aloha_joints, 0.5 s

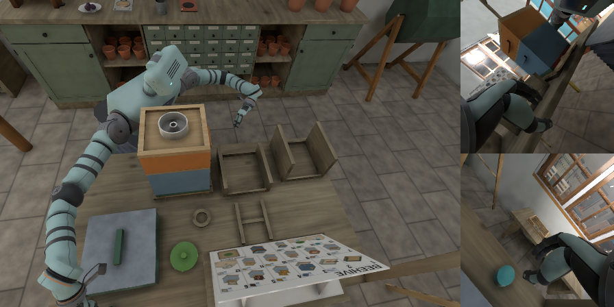R joints 62 90 -8 52 91 -88 41, 603 -700 142, 0 0 -100, 78 -63 0, 30, tips 13 18 105, 21 61 105, 5 60 105. L joints 24 66 13 112 148 -84 -35, 488 261 51, 8 -47 -88, -15 87 -47, 37, tips 12 -14 104, 20 -64 105, 5 -64 105. Torso joints 41. Base. Camera 861 -499 985, -26 51 -82, 82 56 8
[0.427, 1.150, 0.229, 1.959, 2.579, -1.468, -0.604, 0.45, 0.012, -0.014, 0.104, 0.020, -0.064, 0.105, 0.005, -0.064, 0.105, 1.083, 1.565, -0.145, 0.903, 1.582, -1.537, 0.722, 0.38, 0.013, 0.018, 0.105, 0.021, 0.061, 0.105, 0.005, 0.060, 0.105, 0.041, 0.000, 0.000, 0.000]

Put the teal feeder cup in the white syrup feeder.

[0.427, 1.150, 0.229, 1.959, 2.579, -1.468, -0.604, 0.46, 0.013, -0.015, 0.105, 0.020, -0.063, 0.105, 0.005, -0.064, 0.105, 0.915, 1.555, -0.109, 0.966, 1.577, -1.417, 0.736, 0.74, 0.013, 0.003, 0.105, 0.020, 0.076, 0.106, 0.005, 0.075, 0.105, 0.041, 0.000, 0.000, 0.000]
